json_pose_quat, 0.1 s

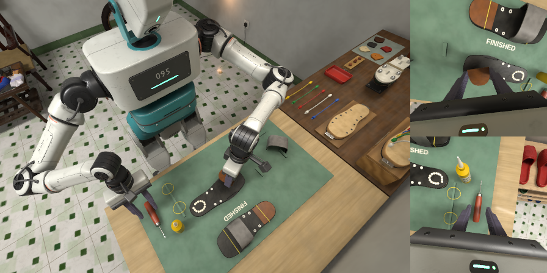R 369 -270 69, 30 0 -95, -1 -100 0, 44. L 454 50 71, 0 -7 -100, 38 -92 7, 64. Base. Camera 628 -162 781, -46 28 -85, 59 81 -5
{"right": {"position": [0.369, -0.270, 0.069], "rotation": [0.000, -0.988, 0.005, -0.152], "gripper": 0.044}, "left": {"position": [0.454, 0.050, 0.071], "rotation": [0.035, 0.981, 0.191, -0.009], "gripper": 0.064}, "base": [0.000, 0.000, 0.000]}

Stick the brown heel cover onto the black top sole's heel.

{"right": {"rotation": [0.001, -0.988, 0.004, -0.152]}, "left": {"position": [0.467, 0.022, 0.072], "rotation": [0.057, 0.949, 0.311, -0.021], "gripper": 0.058}}
